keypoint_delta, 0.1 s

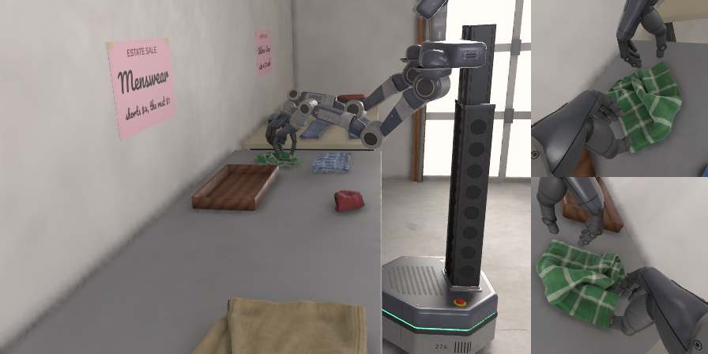R 37 529 2232, -3 100 -2, -82 -3 -57, 37, tips 15 21 124, 21 73 125, 4 73 125, -13 73 122, -27 76 109. L 67 529 2065, -3 100 2, 85 4 -53, 37, tips 15 -21 124, 21 -73 125, 4 -73 125, -13 -74 122, -28 -76 109. Base. Camera 1357, -2 30 95, 100 5 0

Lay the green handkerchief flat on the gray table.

R499502500504500504497500498t500500500i500500500m500500500r500499500l500500500 L500503500503500498495500503t500500500i500500500m500500500r500500500l500500500 B500500500
